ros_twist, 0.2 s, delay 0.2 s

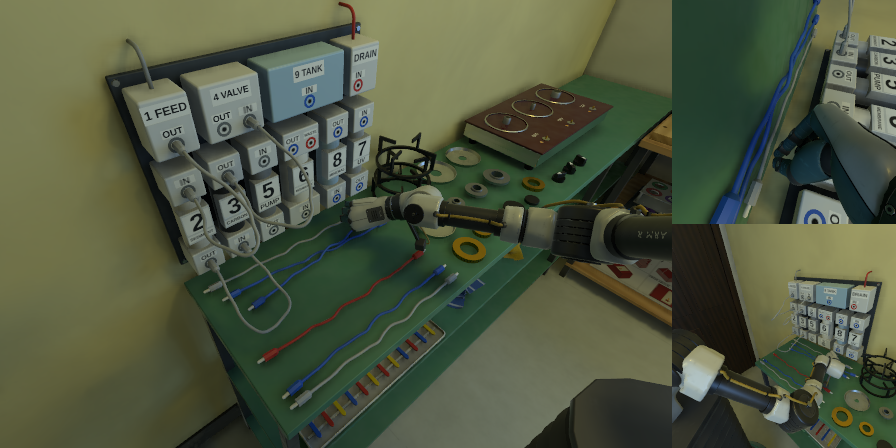R 504 -617 831, 56 -62 -55, 74 67 -1, 0, tips 14 38 124, 18 49 125, 7 44 70, -10 41 62, -21 40 57. Base. Camera 388 119 1481, 15 -73 -67, -98 -21 1

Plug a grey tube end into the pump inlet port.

twist: {linear: {x: 0.057, y: -0.060, z: -0.023}, angular: {x: 0.00, y: 0.00, z: 0.00}}
gripper: {position: 0.000}
thumb: {thumb_x: 0.000, thumb_y: 0.000, thumb_z: 0.000}
index: {index_x: 0.000, index_y: 0.000, index_z: 0.000}
middle: {middle_x: 0.000, middle_y: 0.000, middle_z: 0.000}
ring: {ring_x: 0.000, ring_y: 0.000, ring_z: 0.000}
little: {little_x: 0.000, little_y: 0.000, little_z: 0.000}
cmd_vel: {linear: {x: 0.000, y: 0.000}, angular: {z: 0.00}}
